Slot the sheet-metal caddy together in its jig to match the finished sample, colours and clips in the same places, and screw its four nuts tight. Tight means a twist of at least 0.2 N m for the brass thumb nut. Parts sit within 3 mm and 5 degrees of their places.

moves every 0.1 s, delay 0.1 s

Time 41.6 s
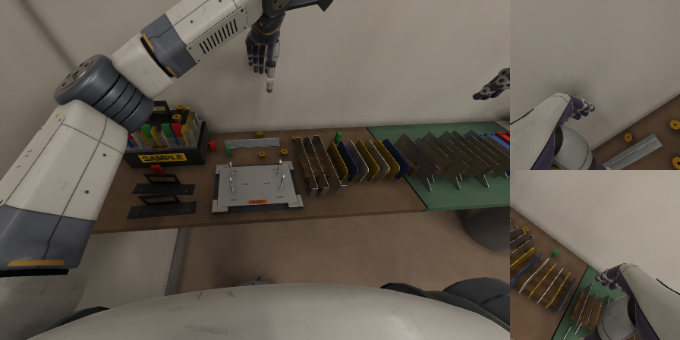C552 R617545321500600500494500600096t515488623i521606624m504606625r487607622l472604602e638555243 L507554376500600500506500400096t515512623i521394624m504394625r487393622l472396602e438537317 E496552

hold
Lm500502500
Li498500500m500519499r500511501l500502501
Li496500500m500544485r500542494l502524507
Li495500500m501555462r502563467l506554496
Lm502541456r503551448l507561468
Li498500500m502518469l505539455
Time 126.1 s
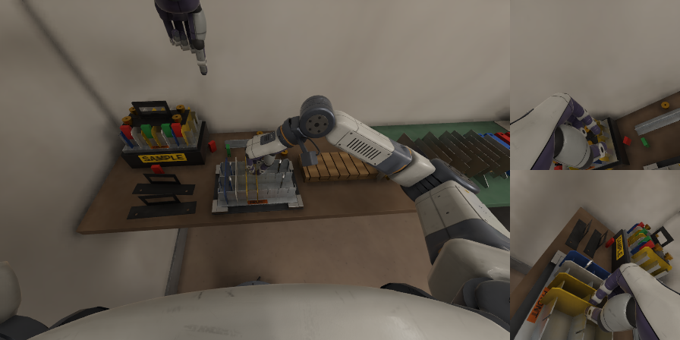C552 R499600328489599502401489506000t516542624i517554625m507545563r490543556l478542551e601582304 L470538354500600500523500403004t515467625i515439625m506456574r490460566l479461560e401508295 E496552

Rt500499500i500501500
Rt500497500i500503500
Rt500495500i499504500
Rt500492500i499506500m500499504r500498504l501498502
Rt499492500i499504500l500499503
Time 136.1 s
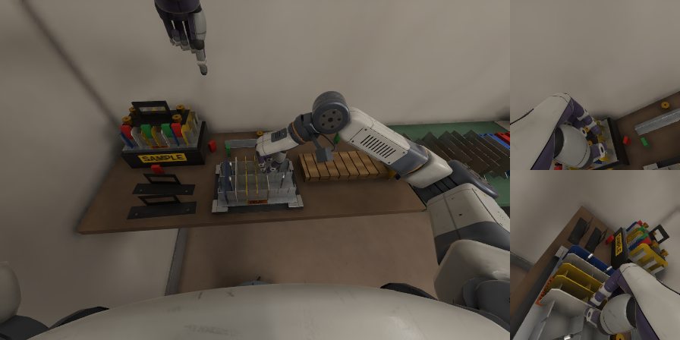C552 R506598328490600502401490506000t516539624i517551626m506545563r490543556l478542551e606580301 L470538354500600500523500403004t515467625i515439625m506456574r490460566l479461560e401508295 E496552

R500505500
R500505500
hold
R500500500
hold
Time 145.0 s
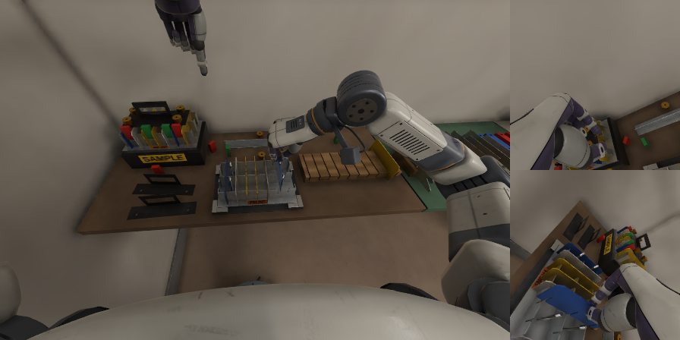C552 R514586328494597522400493505000t515541624i516553626m506545563r490542556l478541551e612574298 L470538354500600500523500403004t515467625i515439625m506456574r490460566l479461560e401508295 E496552

hold
R500499500500500501500
R501501500500499503500
R502502500500499504500
R502504500500499503500
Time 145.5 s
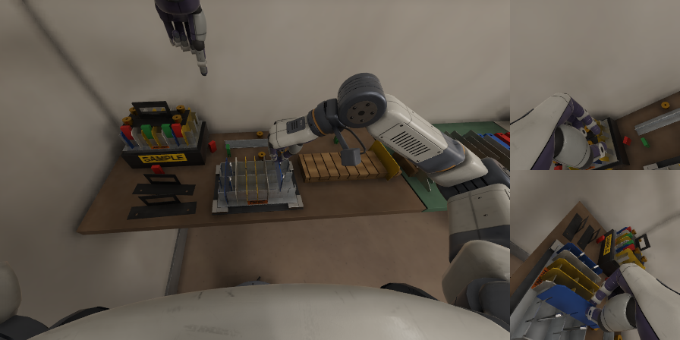C552 R514586328492597522401491504000t515541624i516553626m506545563r490542556l478541551e613575297 L470538354500600500523500403004t515467625i515439625m506456574r490460566l479461560e401508295 E496552

R500505500
R500505500
R500505500
R500505499
R500505499
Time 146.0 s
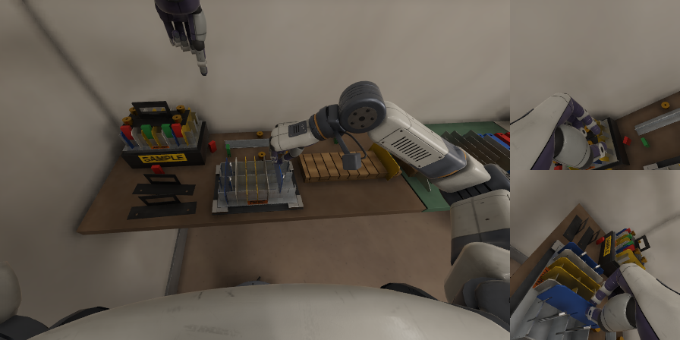C552 R514589328489597522401488504000t515541624i516553626m506545563r490542556l478541551e614576295 L470538354501600500523500403004t515467625i515439625m506456574r490460566l479461560e401508295 E496552

R500505500
R500505500e503500498
R500505500e503500498
R500505500e503500498
R500505500
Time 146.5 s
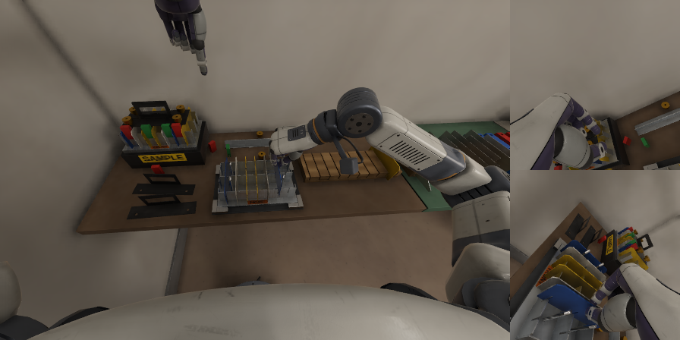C552 R514591328489597522401488504000t515541624i516553626m506545563r490542556l478541551e615577294 L470538354500600500523500403004t515467625i515439625m506456574r490460566l479461560e401508295 E496552

R500505500
R500505500
R500505500
R500505500
R500505500
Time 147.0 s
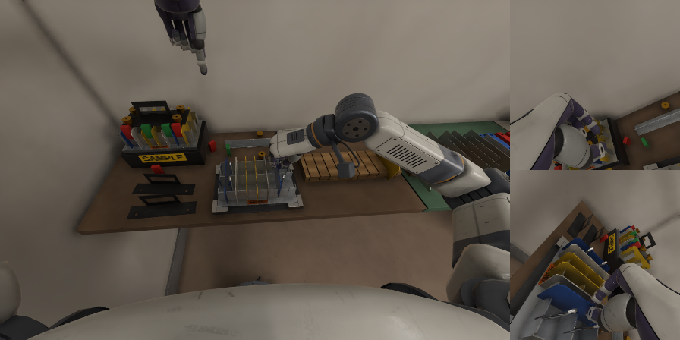C552 R514594328489597521401488504000t515541624i516553626m506545563r490542556l478541551e615577293 L470538354500600500523500403004t515467625i515439625m506456574r490460566l479461560e401508295 E496552

R500505500
R500505500
R500505500
R500505500t502511496r500501499
R500505499
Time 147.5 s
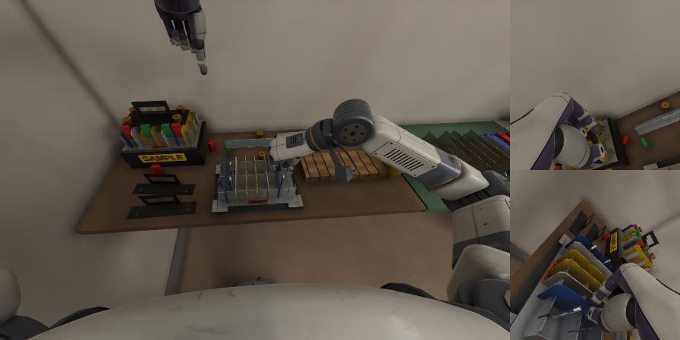C552 R514597328489597522401488504000t515541624i516553626m506545563r490542556l478541551e616579292 L470538354500600500523500403004t515467625i515439625m506456574r490460566l479461560e401508295 E496552

R500505499
R500505500
R500505500
hold
R500500500
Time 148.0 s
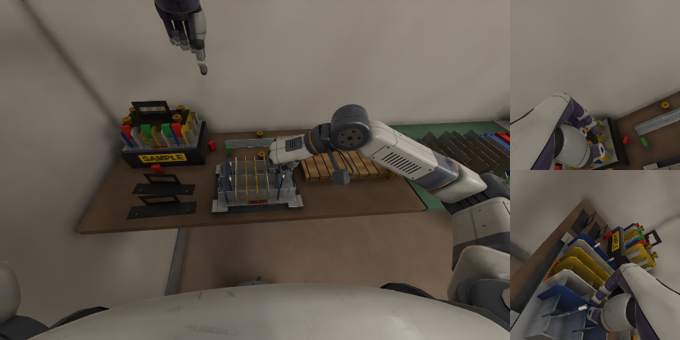C552 R514600328489597522401488504000t515541624i516553626m506545563r490543556l478541551e616580291 L470538354500600500523500403004t515467625i515439625m506456574r490460566l479461560e401508295 E496552

hold
hold
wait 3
Rt501507498i501492497
Rt500502499i500498499
Rt500498500i500502500
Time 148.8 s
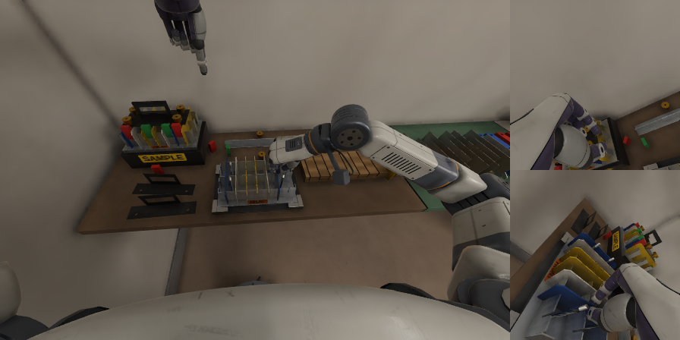C552 R514600328489597522401488504000t515541624i516553626m506545563r490543556l478541551e616580291 L470538354500600500523500403004t515467625i515439625m506456574r490460566l479461560e401508295 E496552

Rt500496500i500503500
Rt500493500i499506500m500500501r500499501l500500501
Rt500492500i499506499m500500502r500498504l500499503
Rt500493500i499504500m500499507l501497504
Rt500494500m500499504r500498507l501498505
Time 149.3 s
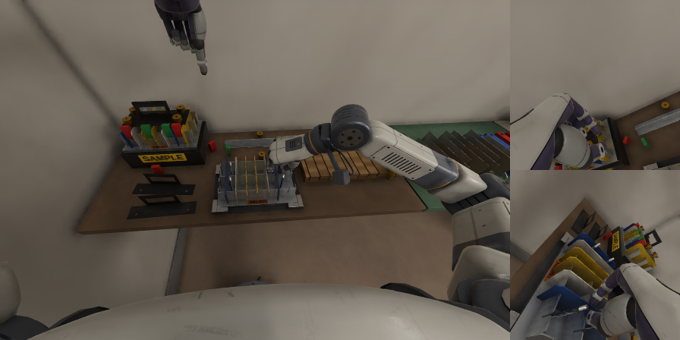C552 R514600328489597522401488504001t515536624i516559625m506545564r490542557l478541552e616580291 L470538354500600500523500403004t515467625i515439625m506456574r490460566l479461560e401508295 E496552

R501498500m500497505r500499505
R501491500i500499500m500499504r500500504l500500502
R506484502t500501501r500500502l500500502
R520482505499500500500t500502501r500500502
R536485508498500500500t500503500m500501502l500500502
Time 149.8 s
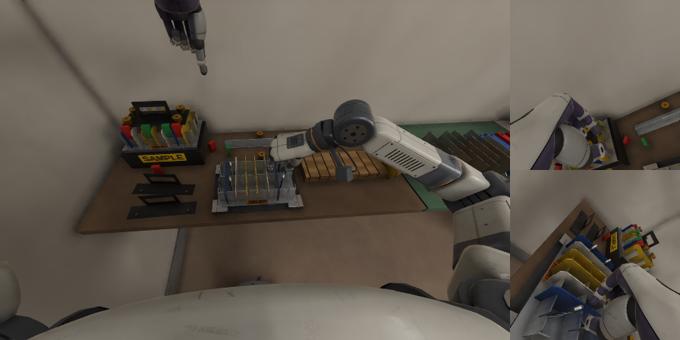C552 R515596328489597522401488503006t515530624i515561626m507542572r490540564l478539557e616578292 L470538354500600500523500403004t515467625i515439625m506456574r490460566l479461560e401508295 E496552

R548492510497500500500
R554499512496500500500r500500501l500500501
R555501513496500499500
R555501513496500499500
R554501513496500499500
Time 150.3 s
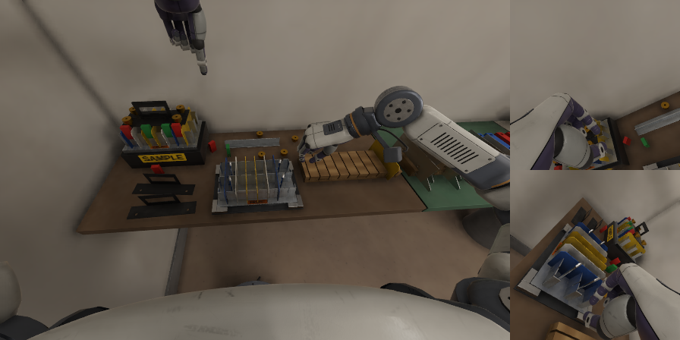C552 R539593334490598516401489504003t515533624i515560626m507543574r490540566l478539559e628571277 L470538354501600500523500403004t515467625i515439625m506456574r490460566l479461560e401508295 E496552

R554501512496500499500
R556501513496500499500
R556501513496500499500
R555502512496501499500
R554502512497501499500e503492495
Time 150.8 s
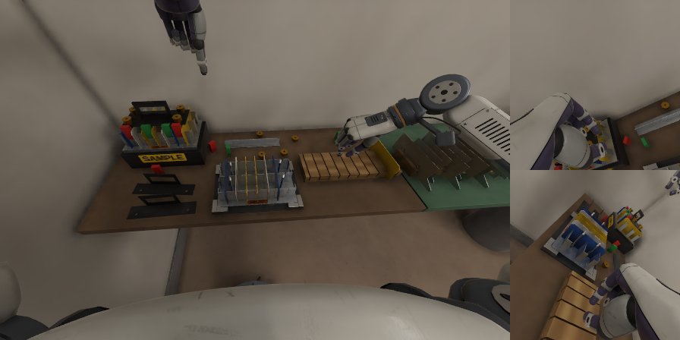C552 R568593340490599510401490505003t515533624i515560626m507543574r490540566l478539559e633565267 L470538354501600500523500403004t515467625i515439625m506456574r490460566l479461560e401508295 E496552

R554501513497500499500
R554500513496500499500
R552501512496500499500
R547503511497500499500
R536506509497500498500
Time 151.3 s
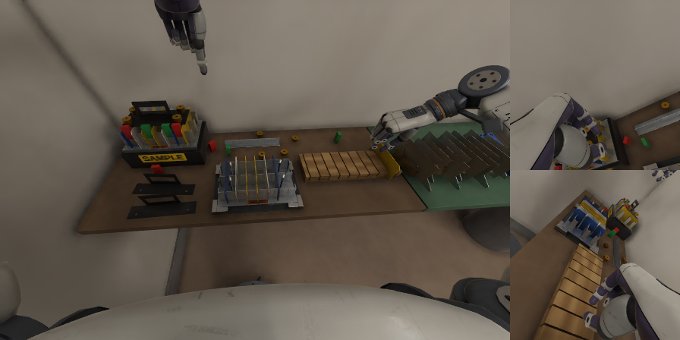C552 R597593346490599503401490506003t515533624i515560626m507543574r490540566l478539559e633564268 L470537354501600500523500403004t515467625i515439625m506456574r490460566l479461560e401508295 E496552

R524508506
R510505503
hold
hold
R500500500500500500500
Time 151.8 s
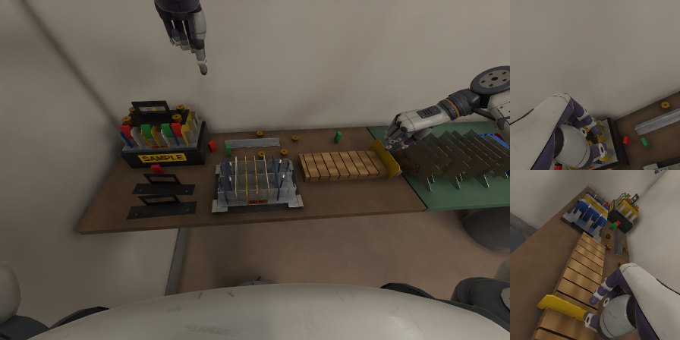C552 R608596348492600501401492506003t515533624i515560626m507543574r490540566l478539559e631565272 L470537354500600500523500403004t515467625i515439625m506456574r490460566l479461560e401508295 E496552

hold
hold
R500506500
R500512500499499499500
R500515500
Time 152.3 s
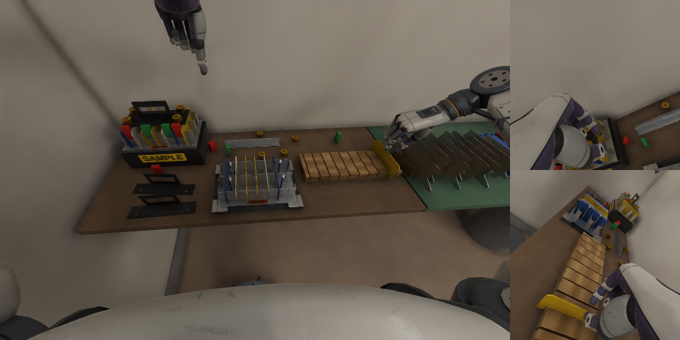C552 R608596348492600501401492506003t515533624i515560626m507543574r490540566l478539559e631566272 L470537354500600500523500403004t515467625i515439625m506456574r490460566l479461560e401508295 E496552

R500513501500499500500
R500508500
hold
hold
hold
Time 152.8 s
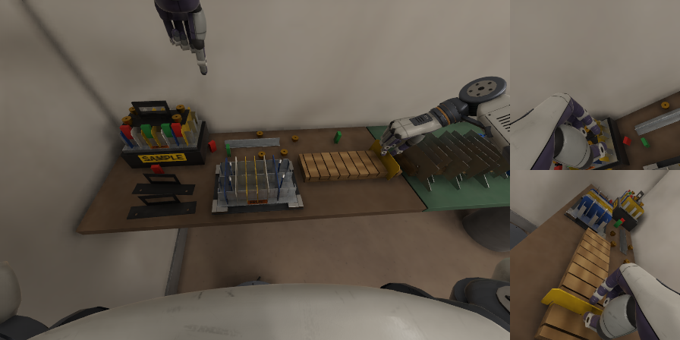C552 R608602348492600500400492505003t515533624i515560626m507543574r490540566l478539559e631567272 L470537354500600500523500403004t515467625i515439625m506456574r490460566l479461560e401508295 E496552

Rt500504500i501494500
hold
Rt500504500i501494500
Rt500504500i501494499
Rt500504500
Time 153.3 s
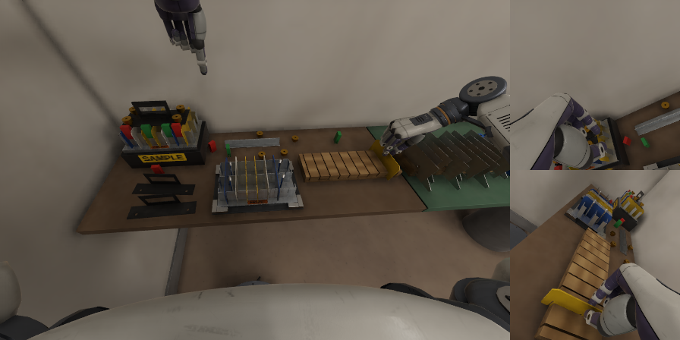C552 R608602348492600500400492505000t515537624i516554626m507543574r490540566l478539559e631567272 L470537354500600500523500403004t515467625i515439625m506456574r490460566l479461560e401508295 E496552

Rt500504500
Rt500503499i500496499
Rt501507497i501491497m500500498r500500498l501501498
Rt501510496i502487495m500500497r500500497
Rt501511496m500500497l501501497
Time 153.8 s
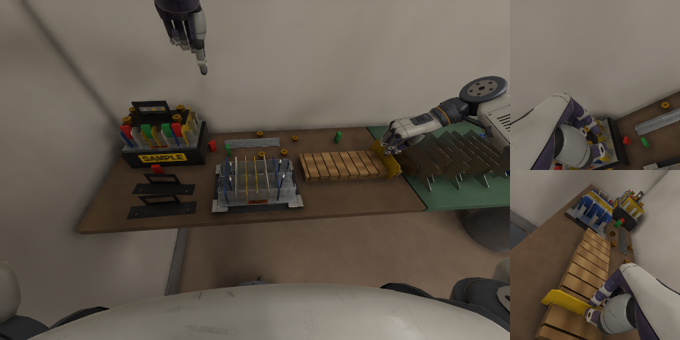C552 R608602348492600500400492505000t515539624i517552626m507543573r490540565l479539558e631567272 L470537354500600500523500403004t515467625i515439625m506456574r490460566l479461560e401508295 E496552

Rt501512496m500500497r500500497
Rm500500497r500500497l500500498
R500496500m500500497l500500498
R500488500m500500497r500500497l500500498
R497476500
R493465498m500500497r500500497l500501498
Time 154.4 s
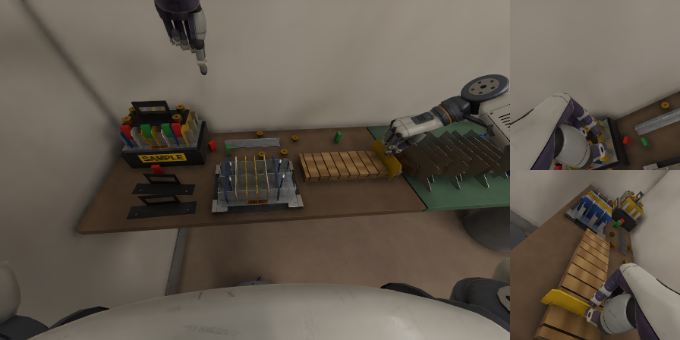C552 R608600348492600500400492505000t515539624i517551625m507543567r491540561l479540554e631567272 L470538354500600500523500403004t515467625i515439625m506456574r490460566l479461560e401508295 E496552

R480466495
R462478492e503493495
R450490489m500501498r499501499l500501498
R445495487
R445497487
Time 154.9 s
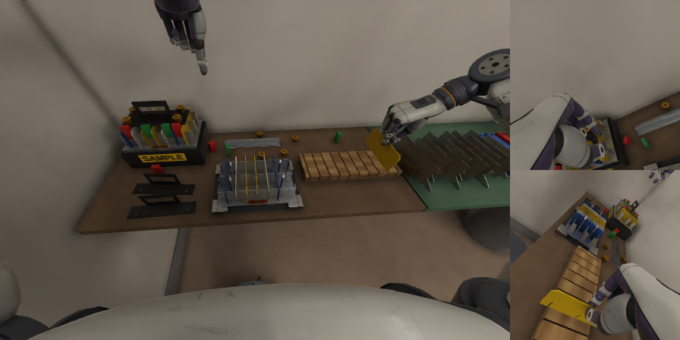C552 R594587345493600500400493505000t515539624i517551625m507544564r490540558l478541552e632564272 L470537354500600500523500403004t515467625i515439625m506456574r490460566l479461560e401508295 E496552

R444498487m500501499r500501499
R445498488
R444498488
R446497488r500502499
R445497487e490505518
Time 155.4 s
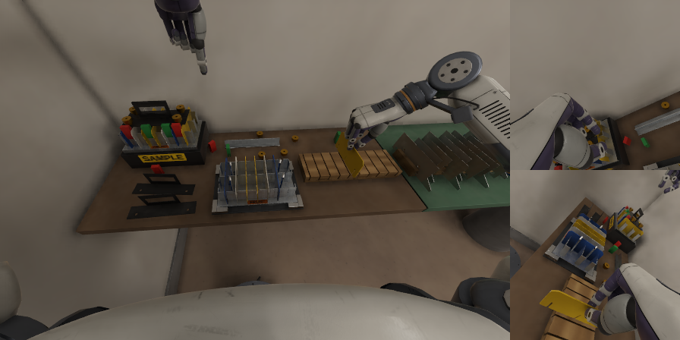C552 R565586339493600500400493505000t515539624i517551625m507545563r490542556l478542551e630566275 L470537354500600500523500403004t515467625i515439625m506456574r490460566l479461560e401508295 E496552

R446497487
R445497487
R446498488
R448498489
R456500490
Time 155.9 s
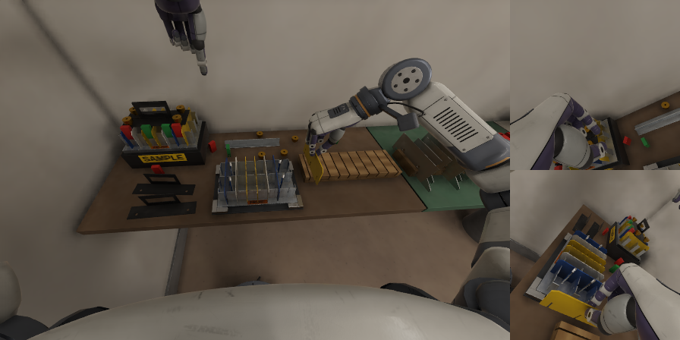C552 R536585332493600500400493505000t515539624i517551625m507545563r490543556l478542551e622570287 L470538354500600500523500403004t515467625i515439625m506456574r490460566l479461560e401508295 E496552

R466503492
R481504495
R492502498
hold
hold
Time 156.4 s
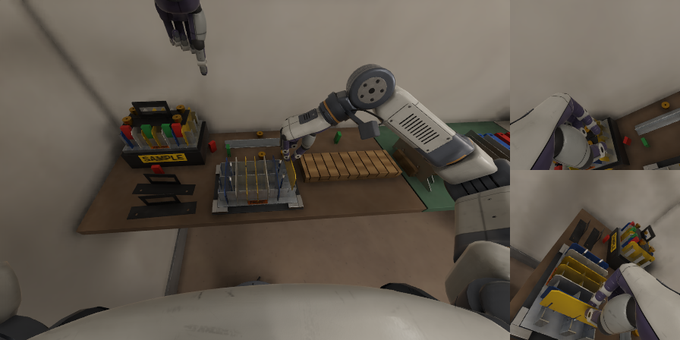C552 R521586329493600500400493505000t515539624i517551625m507545563r490543556l478542551e615573296 L470538354500600500523500403004t515467625i515439625m506456574r490460566l479461560e401508295 E496552

R501500500
hold
hold
R500501500501501501500
R500502499501502501500
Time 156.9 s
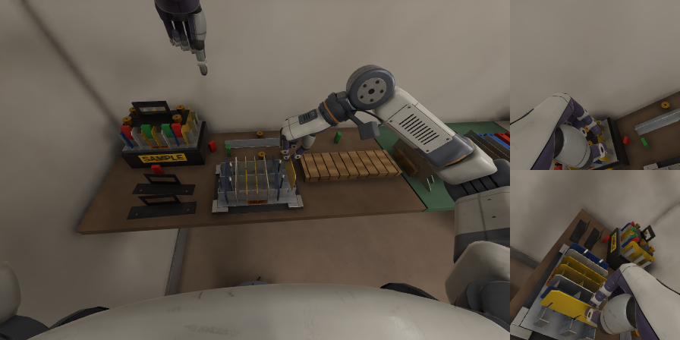C552 R522586329492600500400492505000t515539624i517551625m507545563r490543556l478542551e615573295 L470538354500600500523500403004t515467625i515439625m506456574r490460566l479461560e401508295 E496552

R500504499
R500505500
R500506500
R500505500
R500505500
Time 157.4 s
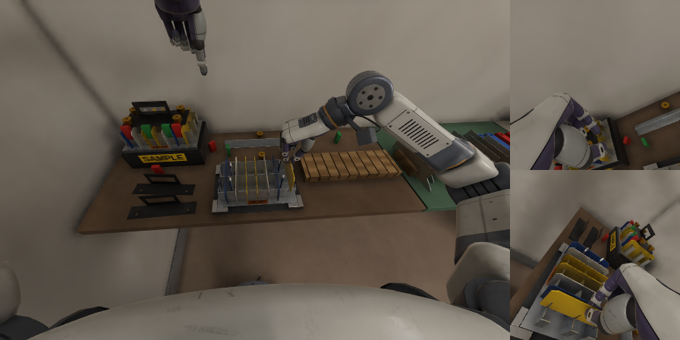C552 R521588329491600501401491507000t515539624i517551625m507545563r490543556l478542551e616574294 L470538354500600500523500403004t515467625i515439625m506456574r490460566l479461560e401508295 E496552

R500505500
R500505500
R500505500
R500505500
R500505500
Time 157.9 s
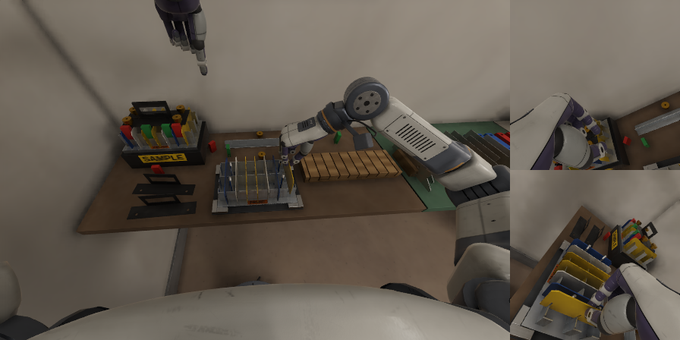C552 R521591329491600501401491507000t515539624i517551625m507545563r490543556l478542551e616575293 L470538354500600500523500403004t515467625i515439625m506456574r490460566l479461560e401508295 E496552

R500505500
R500505500e503498498
R500505500
R500504500
R500505499
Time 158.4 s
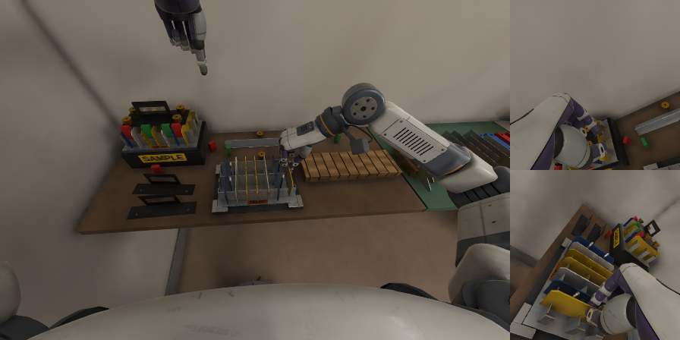C552 R521594329491600501401491507000t515539624i517551625m507545563r490543556l478542551e617575292 L470538354500600500523500403004t515467625i515439625m506456574r490460566l479461560e401508295 E496552

R500505499
R500505500
R500505500
R500505500
R500505500
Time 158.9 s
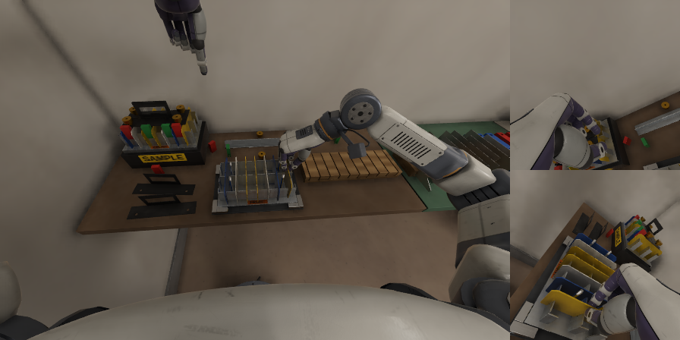C552 R521597329491600501401491507000t515539624i517551625m507545563r490543556l478542551e617576291 L470538354500600500523500403004t515467625i515439625m506456574r490460566l479461560e401508295 E496552

R500505500
R500505500
R500505500
R500505500t503512496i502490496
hold
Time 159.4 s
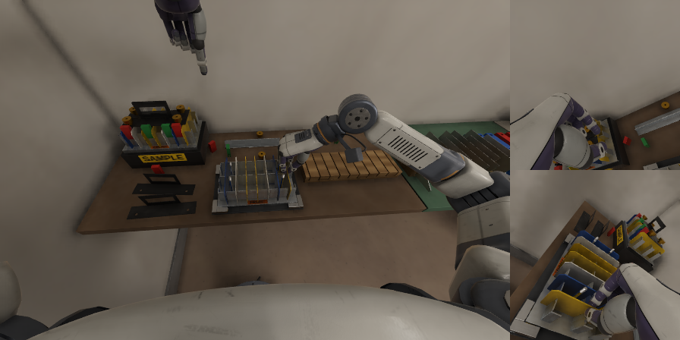C552 R521600329491600501401491507000t515539624i517551625m507545563r490543556l478542551e617578291 L470538354500600500523500403004t515467625i515439625m506456574r490460566l479461560e401508295 E496552

R500500500
hold
hold
hold
hold
hold
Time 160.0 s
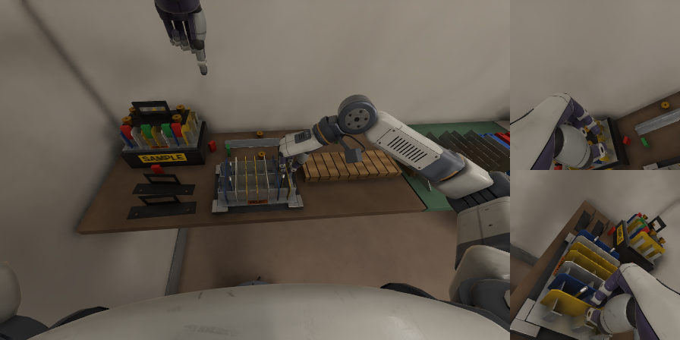C552 R521600329491600501401491507000t516540624i517552625m507545563r490543556l478542551e617578291 L470538354500600500523500403004t515467625i515439625m506456574r490460566l479461560e401508295 E496552

Rt501508497i501492497
Rt500502499i500498499
Rt500499500i500501500
Rt500496500i500503500
Rt500494500i499506500m500500501
Rt500493500i499507499m500500502r500499502l500499501
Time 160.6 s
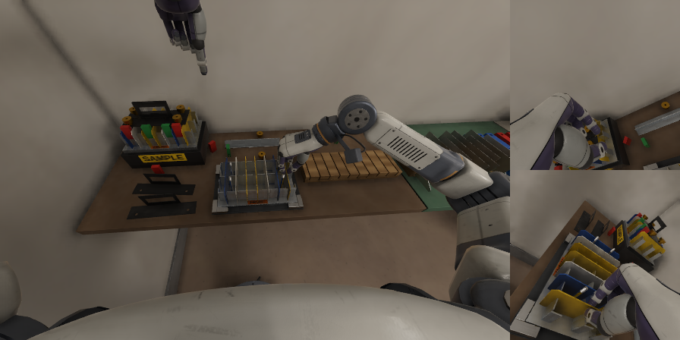C552 R521600329491600501401491507000t515538624i517554626m507545563r490543556l478542551e617578291 L470538354500600500523500403004t515467625i515439625m506456574r490460566l479461560e401508295 E496552

Rt500493501i499505500m500498507r500498506l500498505
Rt499494501m500498508r500498504l500498504
R500499500m500500505r500498506l501499506 L501499500
R500494500m499501504r500499505 L506496501
R500486500m499500502l501500504 L512491501
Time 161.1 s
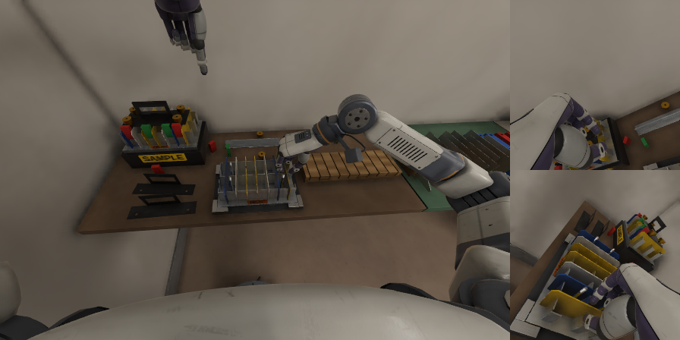C552 R521599329492600501401492507007t515530625i516560626m507544571r490540562l478539556e617578291 L470537354501600500523500403004t515467625i515439625m506456574r490460566l479461560e401508295 E496552

R501476500t500503500m500500502l500500502 L521485501
R500470500m500500502r500500501 L528480501
R500472500m500500502r500500501 L532476502
R500478500t500502500 L532475502
R500487500 L527480502
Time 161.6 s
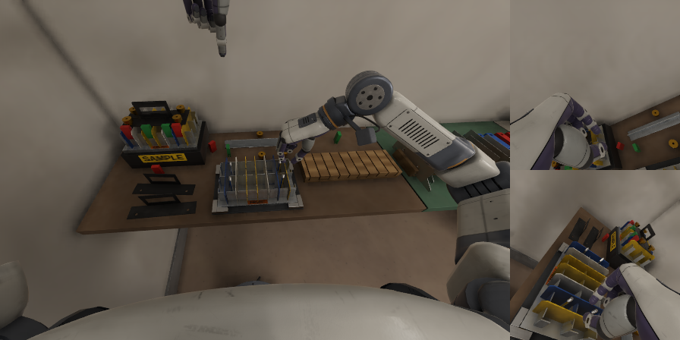C552 R521587329491600501401491507004t515532625i516560626m506544574r490540566l478539559e616574294 L483528355500600500523500403004t515467625i515439625m506456574r490460566l479461560e413503297 E496552

L520485501
R500500500 L510492500
Le504496498
hold
hold
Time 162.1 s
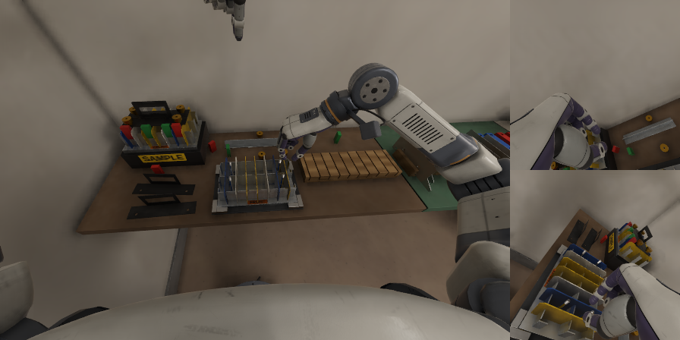C552 R521585329491600501401491507003t515533625i516560626m506544574r490540566l478539559e615572295 L490523355500600500523500403004t515467625i515439625m506456574r490460566l479461560e422499298 E496552

B499500502
B491500513
L500500500 B479500530
B468500546
B462501554
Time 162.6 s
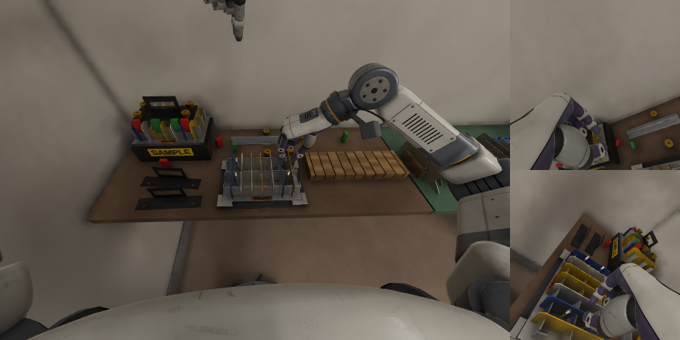C552 R521585329491600501401491507003t515533625i516560626m506544574r490540566l478539559e616572293 L490523355500600500523500403004t515467625i515439625m506456574r490460566l479461560e423499299 E496552

B463503553
B472504542
B485502523
hold
hold
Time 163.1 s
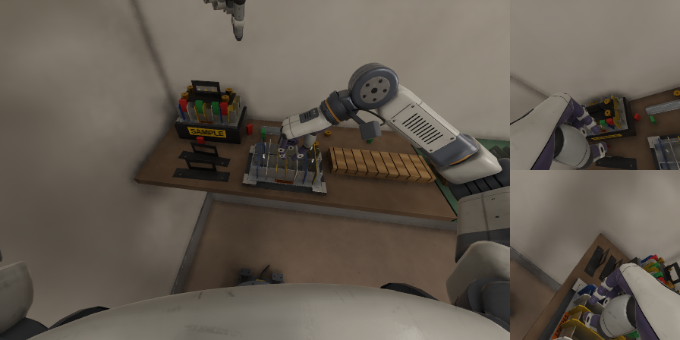C552 R522584329492600502401492507003t515533625i516560626m506544574r490540566l478539559e616572296 L490522355501600501523501403004t515467625i515439625m506456574r490460566l479461560e423499299 E496552

hold
hold
hold
hold
hold
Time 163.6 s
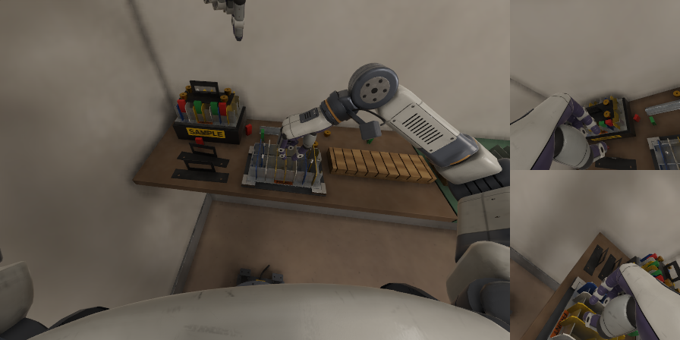C552 R521585329492600501401491507003t515533625i516560626m506544574r490540566l478539559e616572295 L490522355501600500523500403004t515467625i515439625m506456574r490460566l479461560e422499298 E496552

hold
hold
hold
R492501504t500493500i499507500 L495498506500501500500
R484503510501501500500t500488500i499512500 L489496516500503500500
